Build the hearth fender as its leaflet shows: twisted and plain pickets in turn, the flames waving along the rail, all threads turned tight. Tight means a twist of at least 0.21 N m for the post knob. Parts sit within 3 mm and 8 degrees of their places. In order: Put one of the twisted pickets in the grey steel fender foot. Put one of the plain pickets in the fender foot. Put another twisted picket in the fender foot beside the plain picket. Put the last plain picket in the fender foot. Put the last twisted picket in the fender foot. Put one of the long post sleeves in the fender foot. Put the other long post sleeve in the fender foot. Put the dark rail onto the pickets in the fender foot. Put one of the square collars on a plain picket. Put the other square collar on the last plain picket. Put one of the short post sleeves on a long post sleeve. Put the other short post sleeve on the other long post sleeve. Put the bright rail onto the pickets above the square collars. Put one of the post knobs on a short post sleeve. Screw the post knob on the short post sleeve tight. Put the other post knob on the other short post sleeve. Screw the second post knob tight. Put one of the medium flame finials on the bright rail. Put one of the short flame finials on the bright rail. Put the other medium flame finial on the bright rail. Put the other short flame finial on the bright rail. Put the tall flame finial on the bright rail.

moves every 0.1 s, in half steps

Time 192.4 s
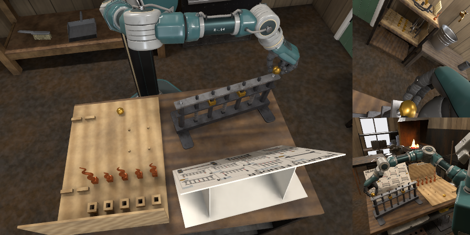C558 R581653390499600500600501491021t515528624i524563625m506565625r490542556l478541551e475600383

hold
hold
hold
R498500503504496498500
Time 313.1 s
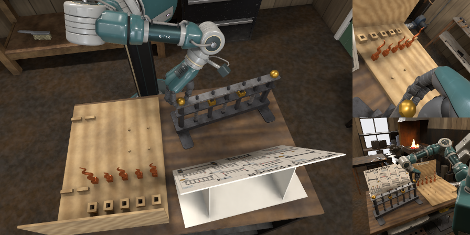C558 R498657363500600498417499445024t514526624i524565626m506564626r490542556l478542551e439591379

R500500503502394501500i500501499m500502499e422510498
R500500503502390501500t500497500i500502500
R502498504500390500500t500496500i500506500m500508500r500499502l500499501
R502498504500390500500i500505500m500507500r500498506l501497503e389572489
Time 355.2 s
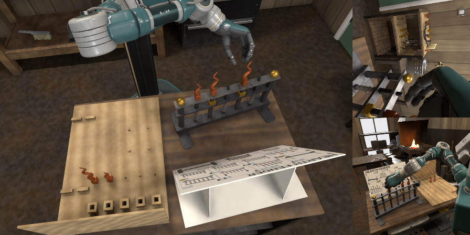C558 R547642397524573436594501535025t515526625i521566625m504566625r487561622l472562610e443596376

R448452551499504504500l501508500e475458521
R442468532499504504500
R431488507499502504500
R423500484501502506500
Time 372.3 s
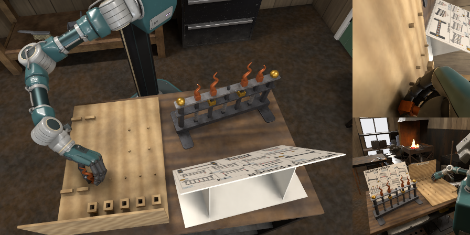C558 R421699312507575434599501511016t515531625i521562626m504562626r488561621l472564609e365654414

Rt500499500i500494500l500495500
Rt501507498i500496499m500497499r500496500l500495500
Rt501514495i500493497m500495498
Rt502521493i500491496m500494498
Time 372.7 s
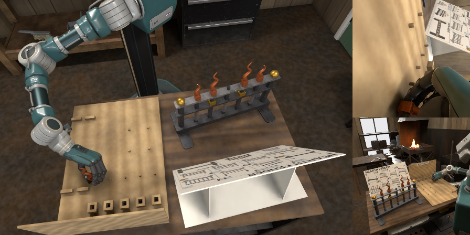C558 R421699312507575434599501511013t515532624i521561626m504561625r488556622l472558609e365654414

Rt502519493i500490496
R503490502t501513496i500492497m500495498r500499500l500499500
R503472502
R513452507e500496497
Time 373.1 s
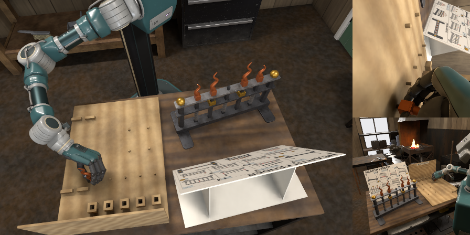C558 R422695312506575434599501511013t516533624i521561626m504561625r488555621l472557609e364654414

R525438516e498494499
R543430529t500513496i500491497e497490500
R558426539t500515495i499490497
R569430548t500517495i499489497m500494498
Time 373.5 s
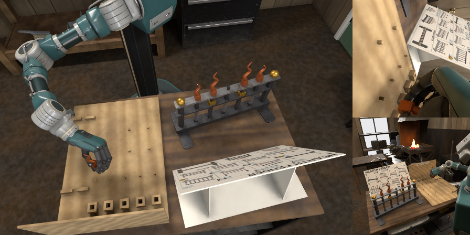C558 R431681318506575434599501510013t515533624i521561626m504561625r488555621l472557609e364652415

R574434551t501518494i499489496
R575436554e504488488
R573438556t501517494i500488496m501493497e507492483
R572440557e511492478
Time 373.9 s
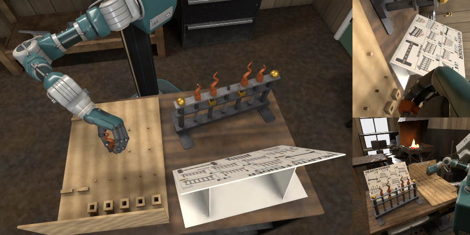C558 R447668329506575434599501510013t515533624i521561626m504561626r488555621l472557609e364649413

R575442560
R577442558
R575444560
R575444560
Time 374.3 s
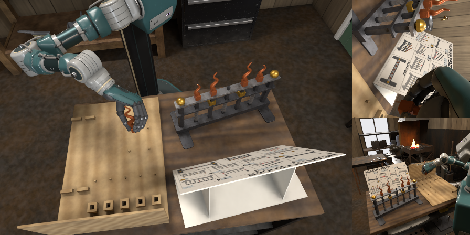C558 R463656341507575434599500510013t515533624i521561626m504561626r488555621l472557609e368644406

R577444561
R578446559
R578446559
R578446559
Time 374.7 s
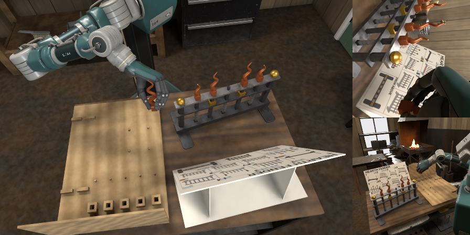C558 R480644353507575434599500510013t515533624i521561626m504561626r488555621l472557609e376636393

R578448559
R579450557
R581450559e576440449
R582448557e583432457
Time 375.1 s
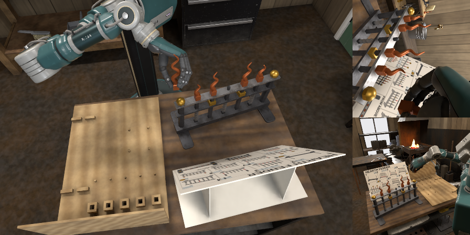C558 R497634364507575434599500510013t515533624i521561626m504561626r488555621l472557609e392625381

R585450554
R587456551
R591460548
R592466544501498498500e594446486
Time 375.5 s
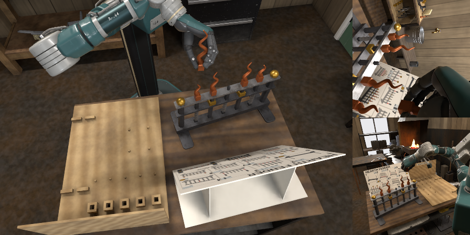C558 R516625374507575434599500510013t515533624i521561626m504561626r488555621l472557609e413611374

R591478538501494498500e588454495
R583496528498490499500
R570518516498484499500
R553546506498476499500
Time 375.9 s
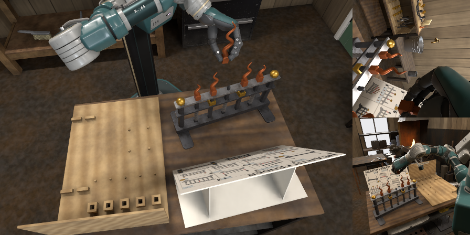C558 R533626379513575435598500519013t515533624i521561626m504561626r488555621l472557609e430604372

R540570499498470499500
R527588497497472500500
R517594497498480499500e487548488
R507586500500488500500
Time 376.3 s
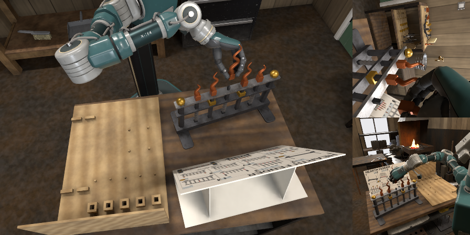C558 R539645378524574437593501536013t515533624i521561626m504561626r488555621l472557609e430614369

R503566502500494500500
R500540503
R499516504
hold
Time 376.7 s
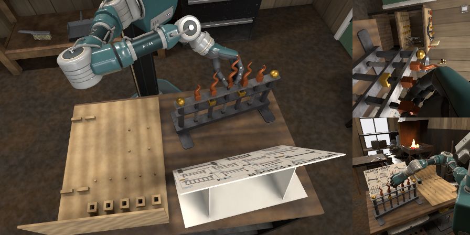C558 R539652378525574437593501537013t515533624i521561626m504561626r488555621l472557609e429618368

hold
hold
R500500503498500496500
R499502504496500495500
R499506504
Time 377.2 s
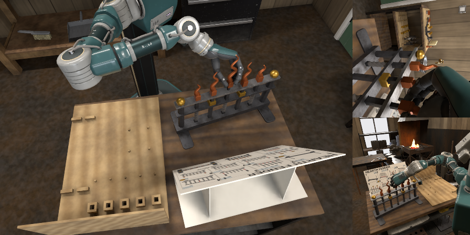C558 R539653378526573436593499537013t515533624i521561626m504561626r488555621l472557609e429619368

R500508503498500499500
R500510503
R498510503
hold
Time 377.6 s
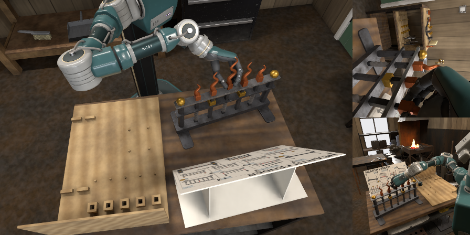C558 R539655378526572436593499537013t515533624i521561626m504561626r488555621l472557609e428620368

hold
hold
R500508503
R500516503
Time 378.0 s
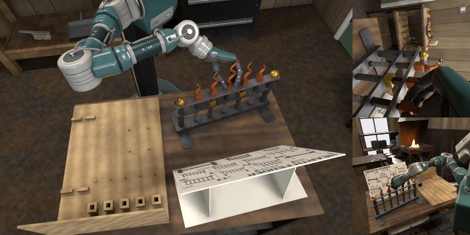C558 R539657378526572436593499537013t515533624i521561626m504561626r488555621l472557609e428621368

R500512503
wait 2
Rt500509497i499494498m500497499
R500494507t500501500i500499500m500499500
R494482518t500499500i500501500m500501500r500501500l500501500
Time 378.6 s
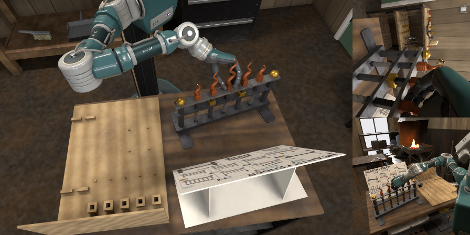C558 R539657378526572436593499537014t515532624i521561626m504561626r488555621l472557609e428621368

R488468531t500499500i500502500m500502500r500502500l500502500
R482452546t500499500i500502500m500503500r500503500l500503500
R478442558t500497500i500503500m500504500r500504500l500503500e497460508
R475436566t500494500i500505500m500505500r500506500l501509500
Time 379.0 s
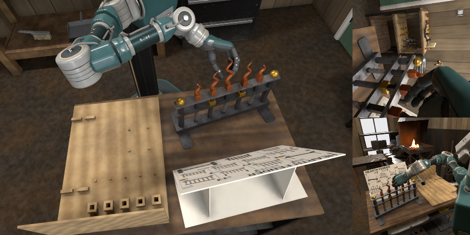C558 R536648386527572436593499537018t515531624i521564626m504564626r488558622l472560609e429616369

R473434564t500495500r500509500
R476436557r500509500l500509500
R479442546l500504500
R485456534
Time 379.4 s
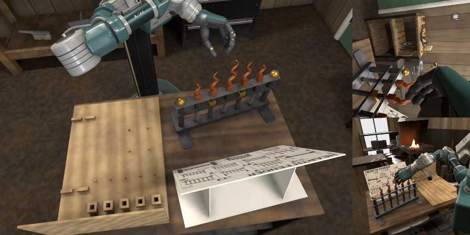C558 R531635398527572436593499537027t515526624i521568626m504568626r488568622l472570609e430607371

R491468523l501501500
R495484511
hold
R500500503
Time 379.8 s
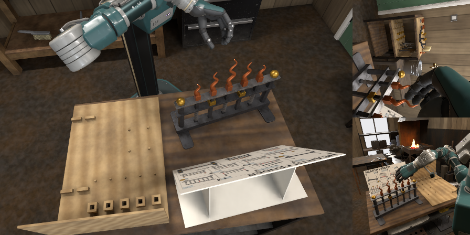C558 R529630401527572436593499537027t515526624i521568626m504568626r488568622l473571609e430605372

hold
hold
hold
hold
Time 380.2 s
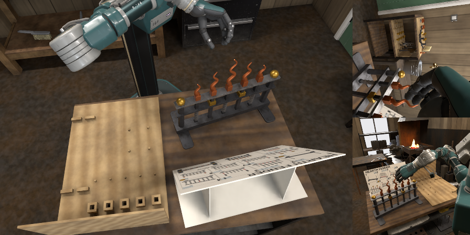C558 R529631401526572436593499537027t515526624i521568626m504568626r488568622l473571609e430605372

hold
hold
hold
hold
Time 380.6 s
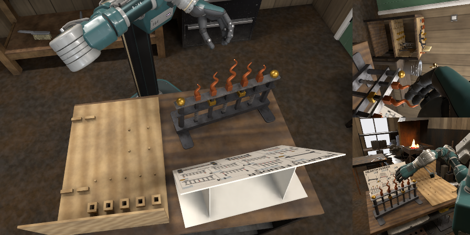C558 R529631401526572436593499537027t515526624i521568626m504568626r488568622l473571609e430605372

done
